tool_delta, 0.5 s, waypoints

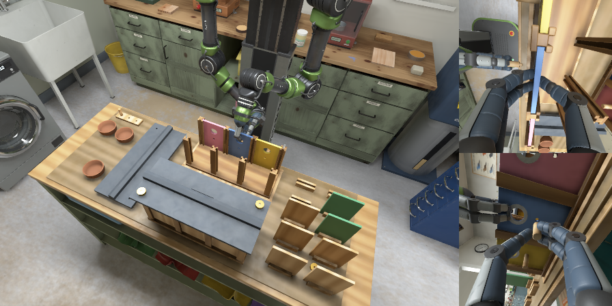R 107 839 768, -42 -1 -91, -31 94 14, 5, tips 0 -12 146, 12 11 147, -12 9 146. L 75 765 701, -1 100 0, -41 0 -91, 1, tips 0 10 144, 12 -8 145, -12 -8 145. Base. Camera 936, 3 78 62, 100 -4 0

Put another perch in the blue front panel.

R499500512500500500495t500502499i500497499m500499500 L501499505500500500499t500471483i500520490m500521489
